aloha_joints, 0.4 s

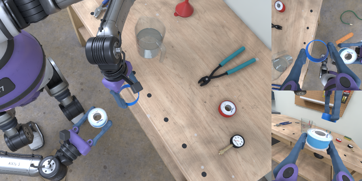R joints 61 -11 -59 52 -50 56 -81, 478 265 158, -31 95 0, 95 31 0, 57. L joints 126 64 -106 108 93 -95 70, 481 374 236, 28 14 -95, 48 -88 1, 63. Torso joints 220. Camera 743 234 984, -32 20 -93, 53 85 0
[2.200, 1.115, -1.852, 1.887, 1.619, -1.651, 1.225, 0.63, 1.070, -0.200, -1.033, 0.903, -0.868, 0.981, -1.416, 0.57, 0.220]

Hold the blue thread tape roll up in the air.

[2.190, 1.266, -1.870, 1.765, 1.528, -1.670, 1.037, 0.50, 1.069, -0.201, -1.033, 0.901, -0.868, 0.982, -1.418, 0.46, 0.220]
